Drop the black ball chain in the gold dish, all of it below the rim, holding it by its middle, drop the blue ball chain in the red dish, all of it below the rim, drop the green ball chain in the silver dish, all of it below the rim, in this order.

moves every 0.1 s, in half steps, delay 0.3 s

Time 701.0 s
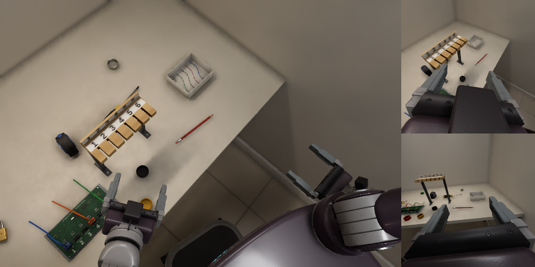C567 R593698318426507567567490574094e659630283 L489679292510551586597513481094e495582235

hold
R491502508501502497500 L495500498500498500500
R479506522500504491495 L489500496500496500500
R464510542500506485500 L482500493500494500500
R447516558498508479495 L472500486500490500500
R439522566497510477500 L463500481500486500500
R439524566495510478500 L457500477500484500500
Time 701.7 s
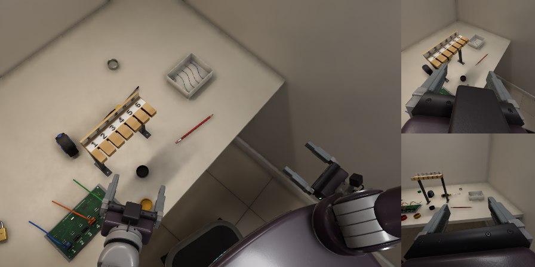C567 R590699322428510569567486573089e658630287 L487679292508550586598513483094e495582234

R442522562494512476496 L453500472500480500500
R442522562492512477500e310474580 L447500464500478500500
R441520565491512480496 L444498457500476500500
R439518570490512482500 L440498447500472500500
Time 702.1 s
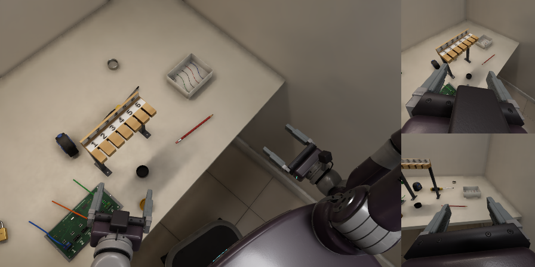C567 R577704337435523572569478569080e636629316 L479679287499550586599513494094e494582231

R439520575487514486496 L440500441500470500500
R439520576483516490500 L442500436500468500500
R439520576481518491496 L444498431498468501500
R439520576479518492500 L448498429498468501500
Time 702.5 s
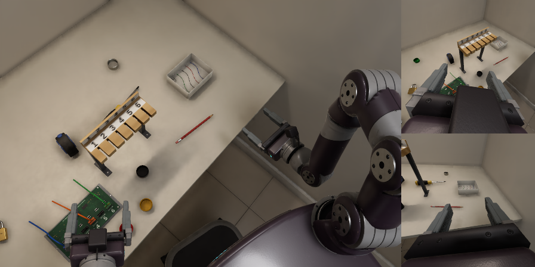C567 R563708353444537574570473566072e598623328 L466679277482550585598512513094e492582226

R437520575478520494497 L453498427500468500500
R437520575478520499500 L460500428500470500500
R439520576478520501497 L466500432498472501500
R441522576479520502500 L473498438498474501500
